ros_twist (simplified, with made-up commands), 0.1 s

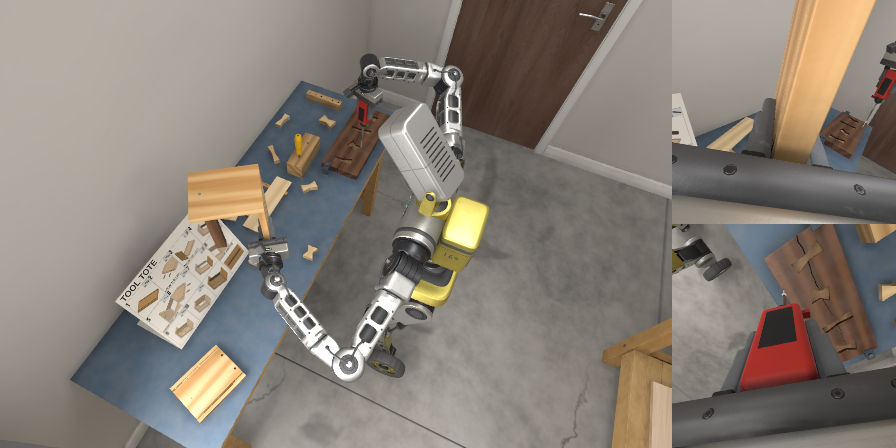R 402 -359 332, 0 0 -100, 95 -32 0, 42. L 479 247 381, 58 -82 0, -82 -58 0, 18. Base. Camera 36 786 1473, 19 -49 -85, -91 -41 3

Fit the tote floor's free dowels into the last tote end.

right_twist: {linear: {x: -0.011, y: -0.002, z: -0.001}, angular: {x: 0.00, y: 0.00, z: 0.00}}
right_gripper: {position: 0.032}
left_twist: {linear: {x: 0.000, y: 0.000, z: 0.000}, angular: {x: 0.00, y: 0.00, z: 0.00}}
left_gripper: {position: 0.000}
cmd_vel: {linear: {x: 0.000, y: 0.000}, angular: {z: 0.25}}
